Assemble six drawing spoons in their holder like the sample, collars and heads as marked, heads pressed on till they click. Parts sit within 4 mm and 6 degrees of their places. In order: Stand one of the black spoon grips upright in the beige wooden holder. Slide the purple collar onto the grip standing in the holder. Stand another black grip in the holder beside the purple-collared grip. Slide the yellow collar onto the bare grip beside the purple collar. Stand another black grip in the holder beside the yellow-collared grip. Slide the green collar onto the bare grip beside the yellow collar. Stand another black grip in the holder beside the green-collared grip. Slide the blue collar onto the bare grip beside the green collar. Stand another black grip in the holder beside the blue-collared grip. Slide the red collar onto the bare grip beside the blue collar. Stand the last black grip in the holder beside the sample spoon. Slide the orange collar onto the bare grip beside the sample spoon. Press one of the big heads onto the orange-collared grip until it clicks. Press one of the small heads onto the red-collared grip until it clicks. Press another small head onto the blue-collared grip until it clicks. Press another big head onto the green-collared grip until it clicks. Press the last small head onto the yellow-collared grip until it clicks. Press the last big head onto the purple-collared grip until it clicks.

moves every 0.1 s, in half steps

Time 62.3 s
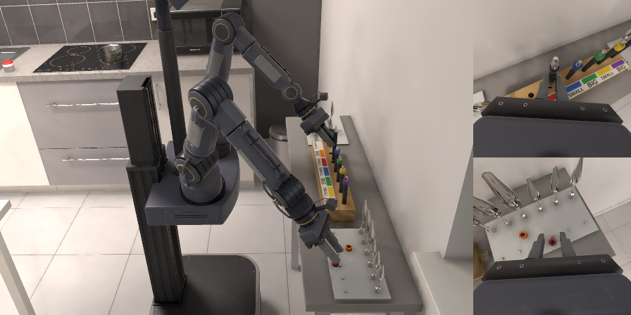C531 R556717476557579477462500407031e475614516 L572697592560571462446500416012e485605643

hold
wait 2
R499498504 L499498504
hold
L497498504
R497498504
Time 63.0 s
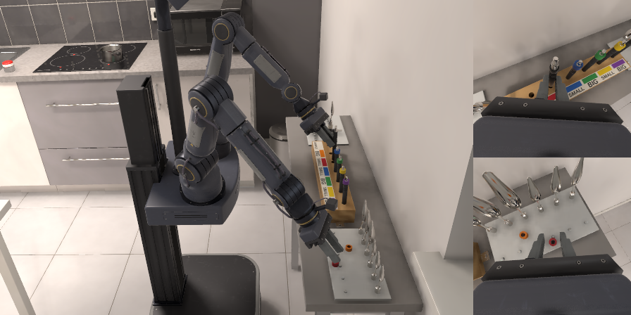C531 R556717476557579477462500407031e475614516 L572697592560571462446501416012e485605643

hold
hold
R498506502 L499508504
R498516502 L497520504
R500522502 L497534504
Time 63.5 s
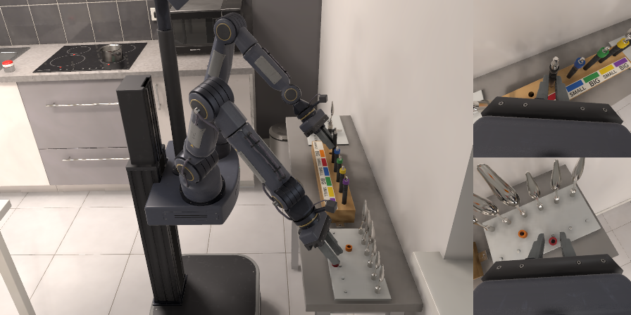C531 R556719477557579477462500407031e476615515 L572699592560571462446501416012e486606644

R500520502 L498542502
R500516502 L498546502
R498512502 L498540502
R498506502 L498524502
hold
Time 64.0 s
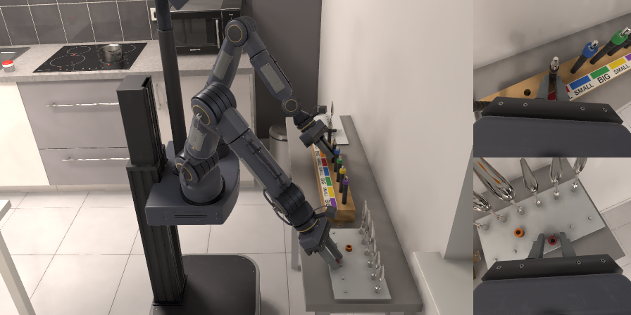C531 R556723477557579477462500407031e477617512 L572710592560570462446501416012e496609645

hold
R498498502500500500484 L497498504500500500513
hold
hold
hold
hold
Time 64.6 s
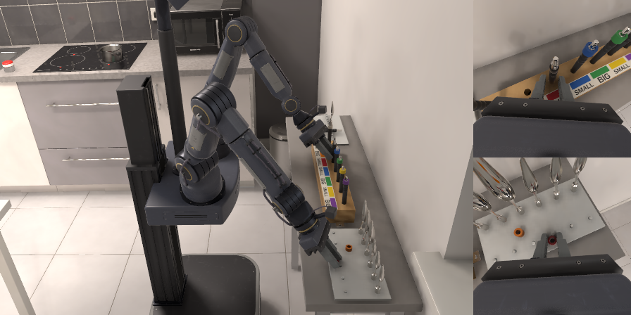C531 R556723477557579477462500407018e477617512 L572710592560570462446501416025e496609646

hold
hold
hold
hold
hold
R500486502 L488488508
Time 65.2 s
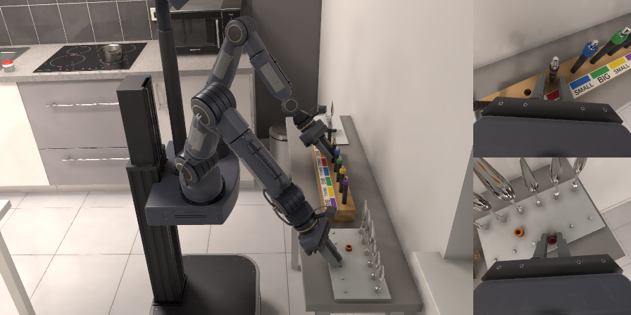C531 R556723477557579477462500407018e477617512 L572709593560571462446501416025e496609646

R499472506 L478478516500498502500
R501456525 L471468533504494511500
R503450547500498500500 L468466547506490520500
R506450573500496500500 L469464561507488524500e427482479
R506454589500492500500 L475470574509486528500e445488491
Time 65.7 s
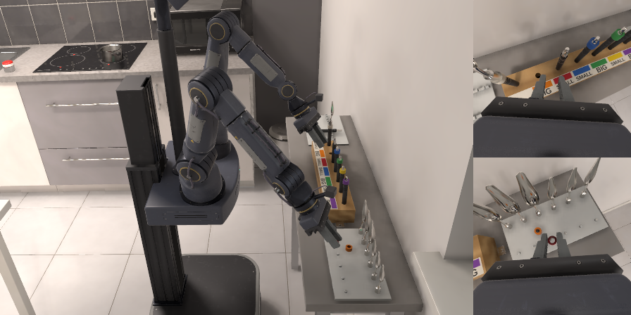C531 R557712487557579478464500407018e475610523 L565702603552580469452497412025e480604643

R509458596500490500500e481474553 L484478580509484528500e466494495
R509462596500490500500e476478546 L492482582509484528500e482498490
R509462598500492500500e475480544 L495486583511486529500e495502483
R509464598500492500500e474484538 L500492582511486529500e512506482
R508464602500490500500e473488531 L503496584509486528500
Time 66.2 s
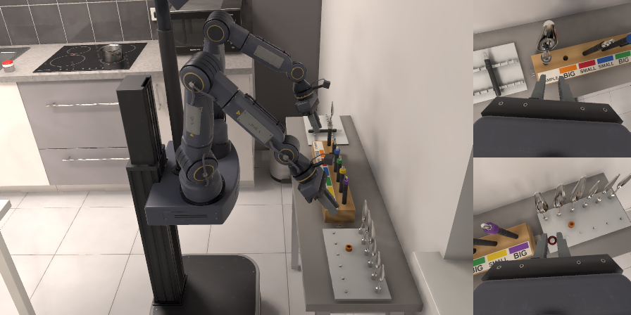C531 R560703512559579483472500404018e469605535 L564698624532593482466494406025e476604641

R509462608498490500500e474490529 L510502590510484531500
R511460615500488500500e478490530 L516508593510484533500
R513462615500488498500e484492529 L520516592510484533500
R513462617500488498500 L523522590510484533500
R513464617500490500500 L524532584512484531500
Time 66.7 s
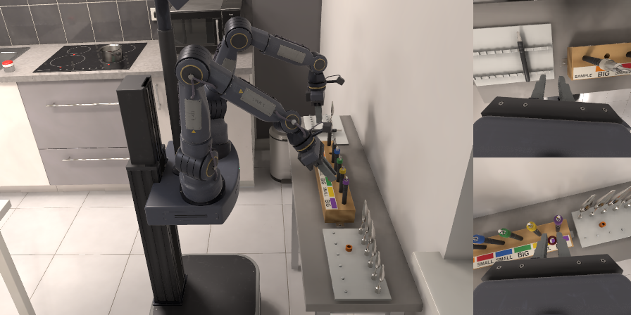C531 R563694541561579488482500402018e464602543 L569702648506600493482494402025e493609639

R515466617500490500500 L527540579512484531500
R517468616500488500500 L528548571510484531500
R519470616500488500500 L528554563508484530500
R522474615502488500500 L518548542507488524500
R522478615502488500500 L510536522505492515500
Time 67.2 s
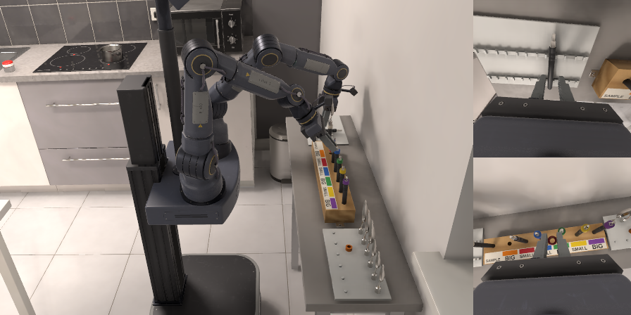C531 R568686571561579494491500400018e466601555 L575715663481598500495499400025e517625638

R524482611500490498500 L503516507
R530490606500492498500
R526504583500494500500 L498498500500500500500
R517512548
R506510520
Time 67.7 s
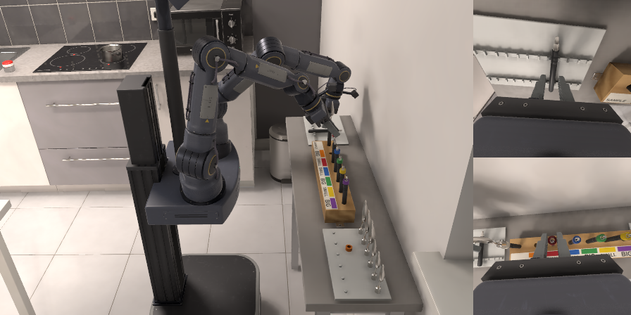C531 R575686592561579497496499400018e473603569 L576716664479598500496500400025e520628639

R501502506
hold
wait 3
R497498495 L498498498
hold
L496498497
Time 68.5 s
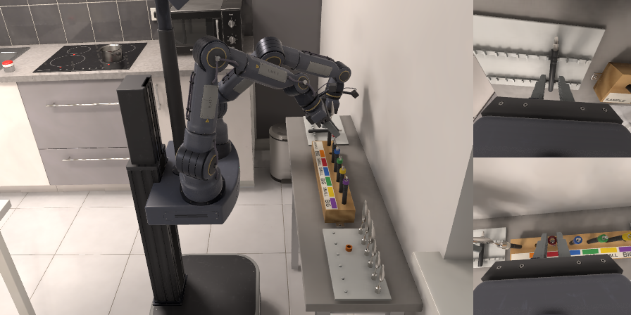C531 R575687592561579497496500400018e474603569 L576716663479598500496500400025e520628638

hold
hold
hold
R498508500 L498512500
R498516498 L498524500
R498524498 L498528500
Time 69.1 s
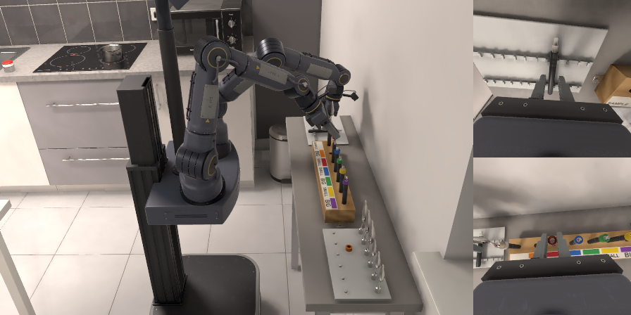C531 R575689592561579497496500400018e474604570 L576719663479598500496500400025e521629638

R498524500 L498524500
R498524500 L498520500
R498520500 L498514500
R496512499 L498506500
L498502500
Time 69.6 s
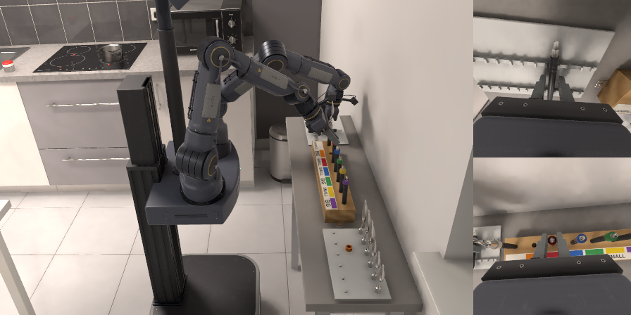C531 R575694592561579497496500400018e476605573 L576723663479598500496500400025e522631638

hold
R498498500502500500513 L498498500500500500475
hold
R498498500500500500500 L498498500
hold
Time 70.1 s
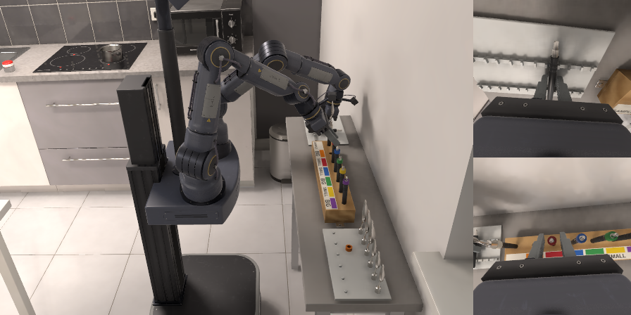C531 R575694592561579498496500400031e476605573 L576723663479598500496500400013e522631638

hold
hold
hold
hold
R490486500 L498482500
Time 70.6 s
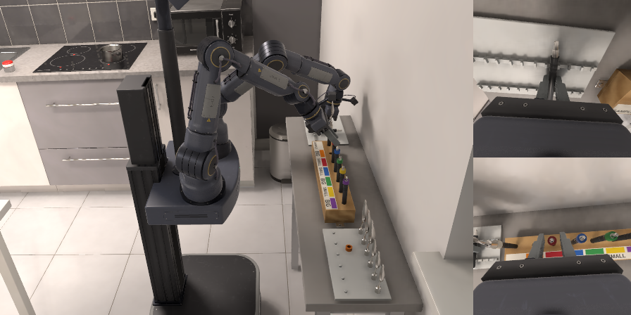C531 R575694592561579498496500400031e476605573 L576723663479598500496500400012e522631638

R478476496 L498466498500500498500
R470472476 L496456489498502487500
R467480451 L492458480497504475500
R467492420 L484460466495504466500
R471506400500502500500 L476466456493504464500
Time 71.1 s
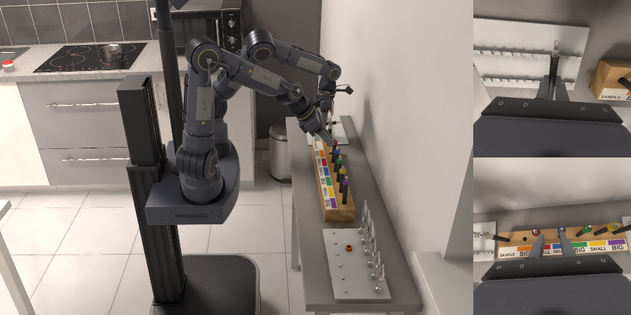C531 R567690580561579498496500400031e469602563 L574713658497600498494498400012e511621638

R474516387500508500500 L471472449493506462500
R474518387500514500500 L471476449493506462500
R474520385500518500500 L470478449493504462500
R478520385500520500500 L469478451493504462500
R481522384498520500500 L472478447493506462500
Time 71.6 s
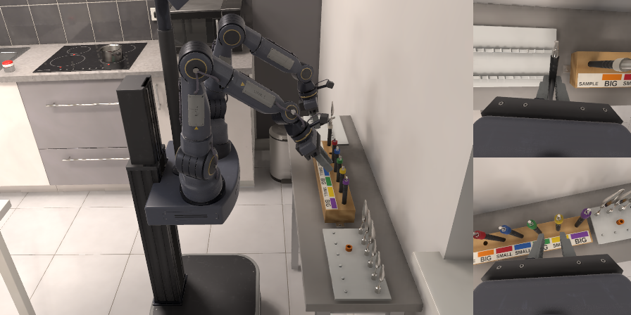C531 R562694553560579491485501401031e464601550 L567708646528596492488495401012e487607640

R485522385498520500500 L474478448493506462500e425474519
R488524387500520500500 L476480446493504462500e432482515
R491526384500522500500 L478480447493504462500e442484525
R497528385498520500500 L483478443493506462500e457488540
R504530389498520500500 L489478445493506462500
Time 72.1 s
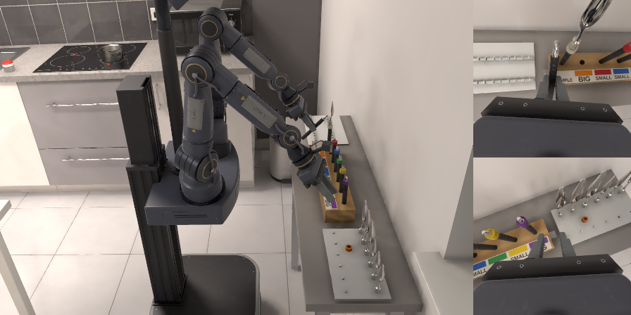C531 R560701523558579480467500406031e469603544 L561703632558580485482495402012e471602647

R512534392500520500500 L497480444493504462500
R516538391500522500500 L503478444492504460500
R523542397500520500500 L513478446492506460500e545504538
R527546406500518500500 L521478445492506460500e560510516
R522542431500516498500 L529480449493506462500e569516492
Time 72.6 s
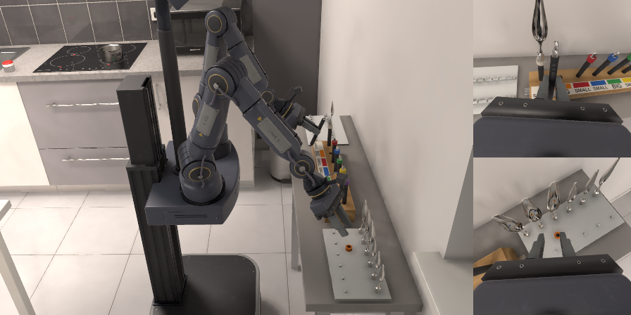C531 R566713494553579469450500414031e485609536 L565697616583551477475497403012e478602656

R515536458498512498500 L535484450493506462500e579522475
R505518485 L541490457493506462500e584530466
L544496464491506464500e590540461
L531502476494504470500e574538468
L519508487496502479500e558532477
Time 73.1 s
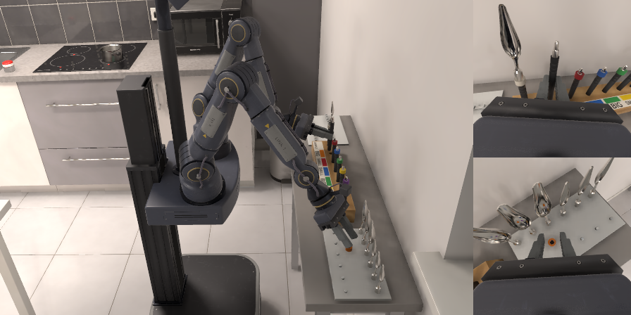C531 R568717490552579467447500415031e492612535 L574697606593524472471500404012e498610648

hold
hold
L498498502
hold
R500498502
hold
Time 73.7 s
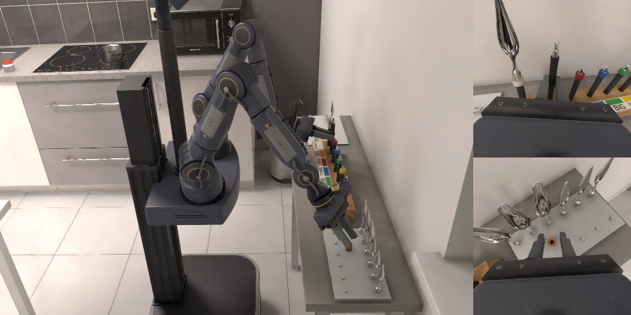C531 R568717490552579467447500415031e492612535 L575697606593522471471500404012e502612646

hold
R499496504 L497500504
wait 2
R500498502
hold
R500502502 L500502502
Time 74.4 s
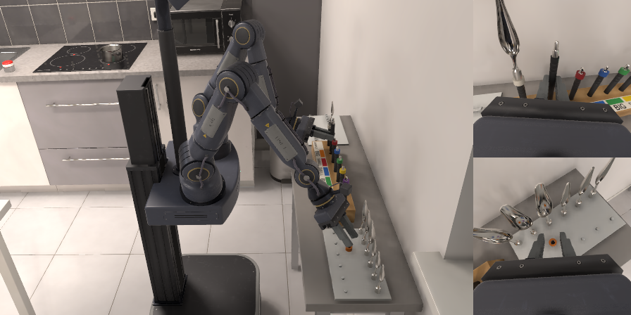C531 R568717490552579467447500415031e492612536 L575698606593522471471500404012e502612646

R498512502 L498512502
R498518502 L498524502e533520500
R498520502 L498538502e550530504
R499518504 L499544504e556538503
R500516502 L498544502e555542503
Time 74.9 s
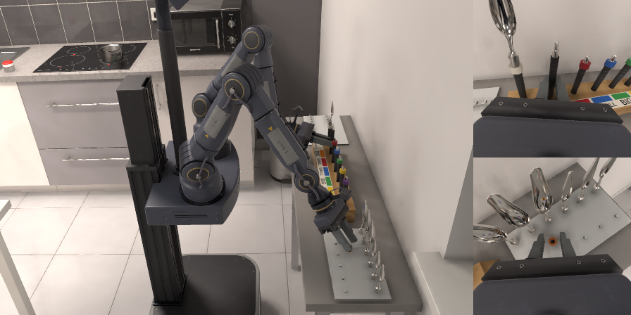C531 R568721490552579467447500415031e496614536 L575704607593522472471500404012e511618646

R498510502 L498534502e542534504
R498504502 L498518502
hold
hold
R500498502500500500484 L498500502500500500513
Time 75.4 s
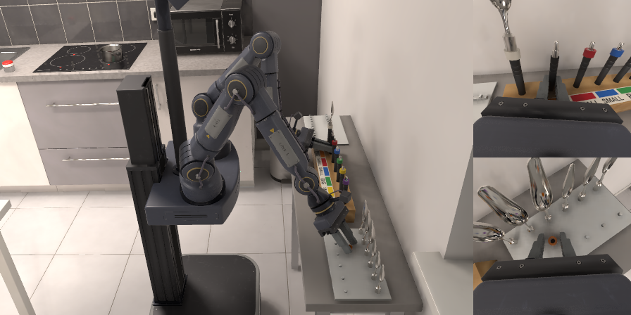C531 R568723491552579467447500415031e498615536 L575710607593521471471500404012e516623647

hold
hold
hold
hold
hold
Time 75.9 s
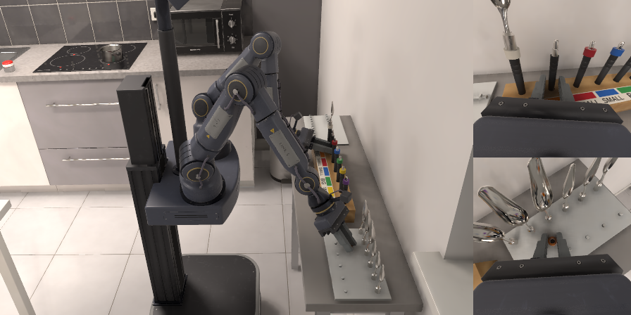C531 R569723491552579467447500415018e498615536 L575710607593521471471500404025e517623647

hold
R498498502500500500497
hold
hold
hold
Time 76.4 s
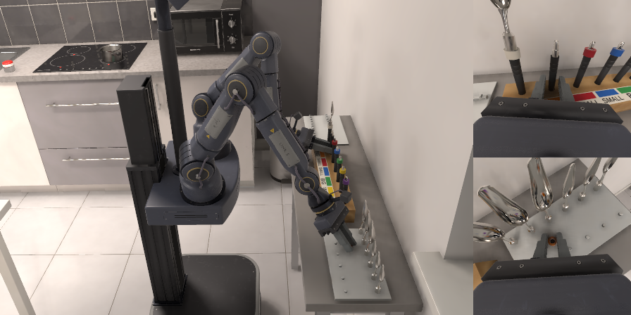C531 R568723491552579467447500415018e498615536 L575710607593521471471500404025e516623647

hold
R496498501
hold
hold
hold
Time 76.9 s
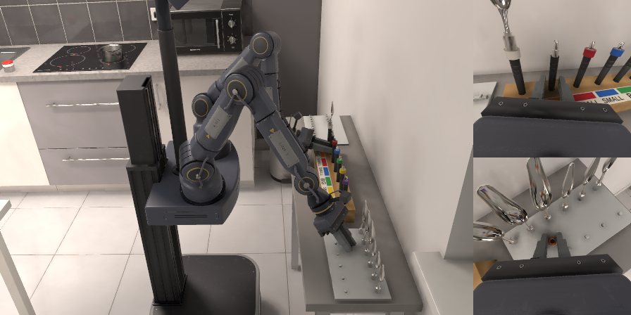C531 R568723491552579467447500415018e498615536 L575710607593521471471500404025e516623647

hold
R498486502 L485496505e503500517
R497472504 L469492512e505498534
R493458525500496500500 L458486528e503496554
R488452551500492500500 L456480544500500500525e496490569
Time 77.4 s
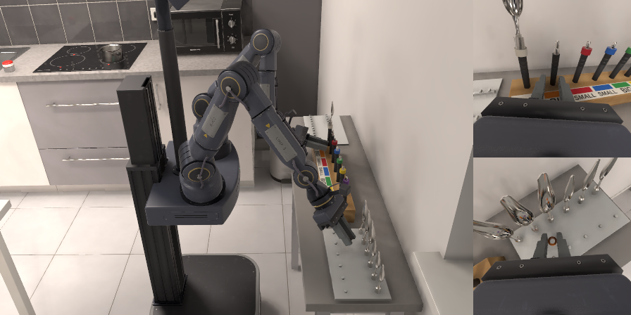C531 R567717494553579468448500414018e493612537 L569708610593522472471500404025e517622653

R482450580500488500500 L463474570
R477452602500486500500 L474468591
R477460612500486500500 L482468600
R481462616500486500500 L487466605
R484464617500486500500 L489468604
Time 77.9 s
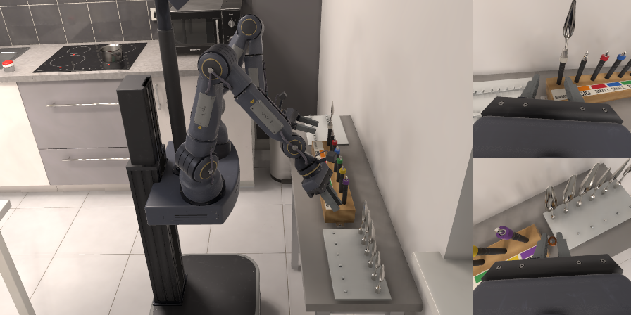C531 R562706520556579475459500409018e479604551 L563700634593521471471500404050e504615675

R487466616500486500500 L488468602
R488466618500486500500 L484468599
R493466617500486500500 L483468593
R497470604500486500500 L487478567e423490537
R500476590500488500500 L492486541e447502538
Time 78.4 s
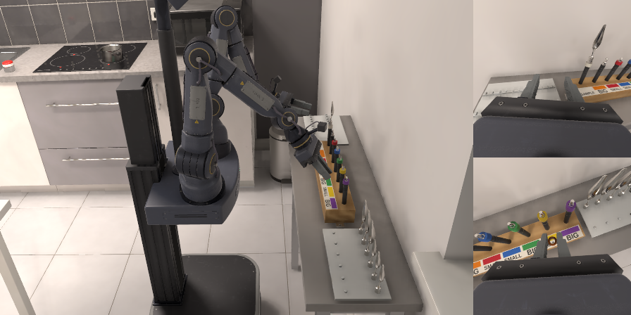C531 R560698549559579482470500405018e467602564 L560693656593522471471500404050e480609689

R503476586500488500500 L493490523e463506531
R504472599500488498500 Le478502516
R508468612500486498500 L495496503
R515468615500486500500
R522470615502484500500
